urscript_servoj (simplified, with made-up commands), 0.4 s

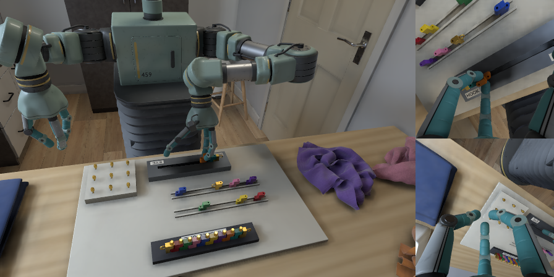R joints 104 57 -82 115 -122 131 104, 417 -286 165, 0 0 -100, 1 100 0, 18, tips 0 -17 146, 14 9 146, -14 9 146. L joints 98 29 -97 133 -141 107 -20, 420 90 57, 34 0 -94, -3 -100 -1, 74, tips 0 111 126, 12 -5 147, -10 -4 147. Torso joints 245. Base. Camera 987 -84 584, -75 24 -62, 26 96 6
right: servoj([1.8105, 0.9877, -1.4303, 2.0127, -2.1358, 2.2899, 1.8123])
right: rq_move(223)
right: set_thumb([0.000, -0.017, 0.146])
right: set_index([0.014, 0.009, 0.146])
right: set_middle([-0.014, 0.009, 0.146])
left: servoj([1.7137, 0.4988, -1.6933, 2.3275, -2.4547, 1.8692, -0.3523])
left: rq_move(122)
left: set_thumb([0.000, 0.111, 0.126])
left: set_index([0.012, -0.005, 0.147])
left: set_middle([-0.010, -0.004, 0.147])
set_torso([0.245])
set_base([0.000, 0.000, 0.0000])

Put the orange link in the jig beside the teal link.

right: rq_move(222)
right: set_thumb([0.000, -0.018, 0.146])
right: set_index([0.015, 0.009, 0.146])
right: set_middle([-0.015, 0.009, 0.146])
left: servoj([1.7009, 0.5194, -1.6845, 2.3375, -2.4456, 1.8432, -0.3710])
left: rq_move(148)
left: set_thumb([0.000, 0.113, 0.125])
left: set_index([0.006, -0.005, 0.145])
left: set_middle([-0.003, -0.002, 0.144])
set_base([0.000, 0.000, 0.0001])
